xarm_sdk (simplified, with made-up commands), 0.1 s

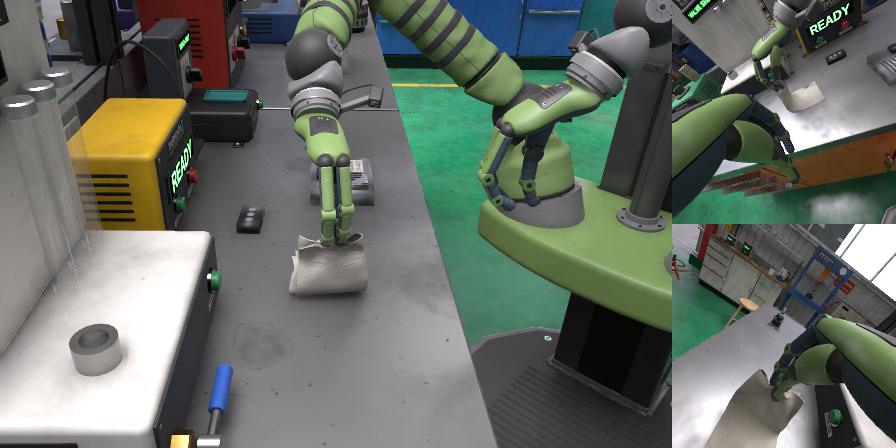R 653 -176 101, 23 26 -94, 62 71 34, 0, tips 14 31 146, 24 44 144, 6 44 144. L 465 -27 144, 0 0 -100, -84 55 0, 22, tips 15 -22 147, 23 -59 144, 6 -59 144. Camera 1117 272 503, -62 -59 -51, -70 72 2
right.set_servo_cartesian([653.3, -176.1, 101.1, 160.0, 0.1, 139.0])
right.set_gripper_position(0)
right.move_thumb(14.2, 30.8, 146.1)
right.move_index(23.8, 44.3, 144.2)
right.move_middle(5.9, 44.3, 144.2)
left.set_servo_cartesian([464.6, -27.1, 144.4, 179.9, 0.1, -123.3])
left.set_gripper_position(156)
left.move_thumb(14.7, -22.4, 146.5)
left.move_index(23.2, -58.9, 143.6)
left.move_middle(6.1, -59.3, 143.7)

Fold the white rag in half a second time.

right.set_servo_cartesian([636.9, -196.9, 91.2, 154.3, 0.0, 139.0])
right.set_gripper_position(1)
right.move_thumb(15.5, 43.9, 145.2)
right.move_index(21.1, 36.9, 140.6)
right.move_middle(5.6, 39.2, 141.6)
left.set_servo_cartesian([464.5, -26.9, 144.5, 179.9, 0.0, -123.3])
left.move_thumb(14.8, -22.2, 146.8)
left.move_index(23.2, -59.0, 143.6)
left.move_middle(6.1, -59.7, 144.1)
